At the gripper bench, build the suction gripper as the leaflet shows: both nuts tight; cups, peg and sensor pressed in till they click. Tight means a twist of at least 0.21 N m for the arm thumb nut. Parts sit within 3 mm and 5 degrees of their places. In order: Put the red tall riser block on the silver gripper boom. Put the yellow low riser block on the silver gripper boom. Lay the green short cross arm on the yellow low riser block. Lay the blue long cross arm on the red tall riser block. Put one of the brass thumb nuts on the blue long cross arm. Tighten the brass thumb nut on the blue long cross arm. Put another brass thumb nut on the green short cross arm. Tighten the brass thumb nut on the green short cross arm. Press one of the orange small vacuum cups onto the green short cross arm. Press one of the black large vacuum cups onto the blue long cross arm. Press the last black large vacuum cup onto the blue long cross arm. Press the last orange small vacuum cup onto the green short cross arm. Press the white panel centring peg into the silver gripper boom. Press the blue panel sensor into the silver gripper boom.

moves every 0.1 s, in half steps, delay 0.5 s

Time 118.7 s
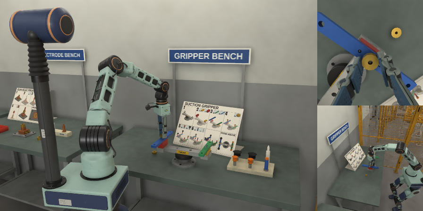C515 R504643633501600500453500588031e445538577

R500506500499608503500
R500506500499610503500
R500506500499608503500e479530522
R500506500498600505500
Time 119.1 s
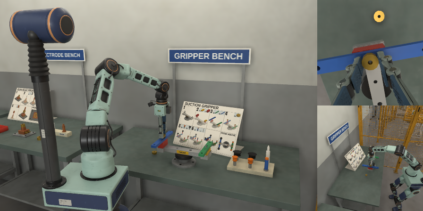C515 R504643633500600500535500594031e439542581

R500506500499562503500
R500506500498522501500
hold
hold
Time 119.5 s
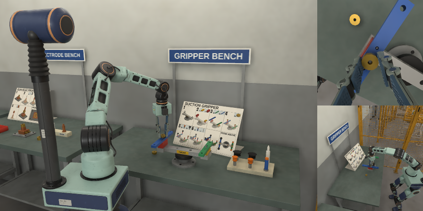C515 R504643633500600501596499527031e434546584

R500506500500498500510
R500506500500488500507
R500506500500450500500
R502500499501412497500
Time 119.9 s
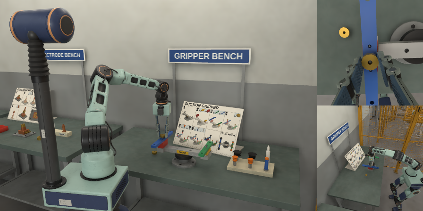C515 R504643633500600501598500479031e431550587

R502498499501394497500e518478486
R500498500501390497500
R498500501500392496500
R500500500500392496500
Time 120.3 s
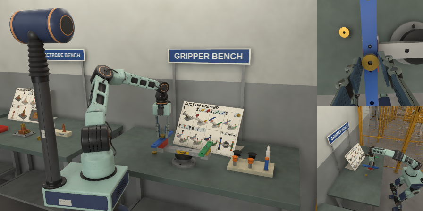C515 R504643633500600501598500482038e432550587

R500498500501390497500
R500498500501392497500
R500500500500392496500e519484484
R500498500500390496500
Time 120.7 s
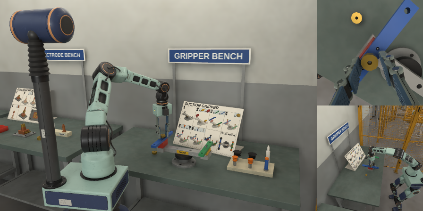C515 R504643633500600501585500553038e436545584

R500498500501390497500
R500498500501392497500
R500500500500392496500
R500500500500392496500e521490487
